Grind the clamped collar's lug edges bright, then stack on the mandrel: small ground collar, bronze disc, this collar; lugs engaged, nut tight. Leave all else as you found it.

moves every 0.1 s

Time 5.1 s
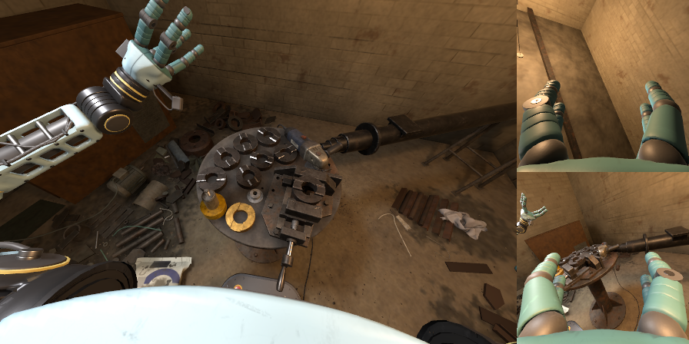C554 R634584268450507586584529547112t519434631i519566631m481566631r481434631e595593187 L470521350573451547482552583112t519566631i519434631m481434631r481566631e381557265 E509554

L530475457562505514500
L540491453560508517500
L548506452559510521500
L552521454557511525500
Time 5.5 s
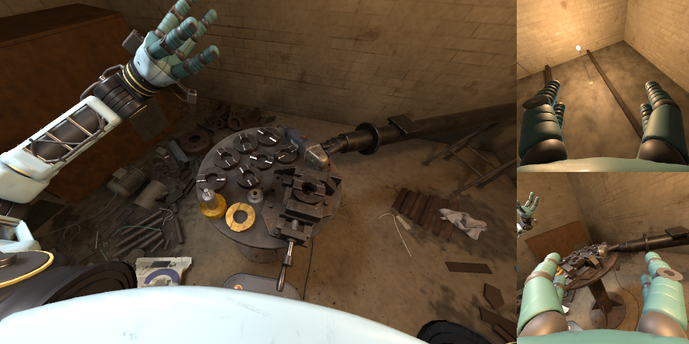C554 R634584268450507586584529547112t519434631i519566631m481566631r481434631e595593187 L484519334587450502487481597112t519566631i519434631m481434631r481566631e387566275 E509554

L554532458556512528500
L553540465555513531500
L550545475553513534500e532488543
L544548487550511537500e533481541
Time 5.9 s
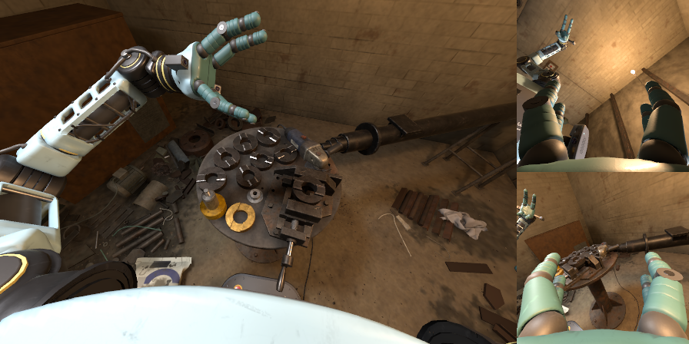C554 R634584268450507586584529547112t519434631i519566631m481566631r481434631e595593187 L502533322595494468518427566112t519566631i519434631m481434631r481566631e396565289 E509554

L536548500548507538500e533475537
L527544512546504538500e531469532
L518538522543501538500e528466526
L510529530540498536500e527463522
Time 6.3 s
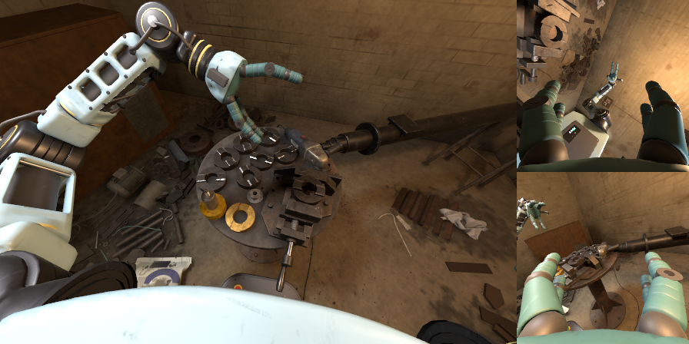C554 R634584268450507586584529547112t519434631i519566631m481566631r481434631e595593187 L511550326582551475556420521112t519566631i519434631m481434631r481566631e407556301 E509554

L503520535537496533500e525465517
L498510537534494530500e523467513
L495502535530493526500
L494496531526493522500
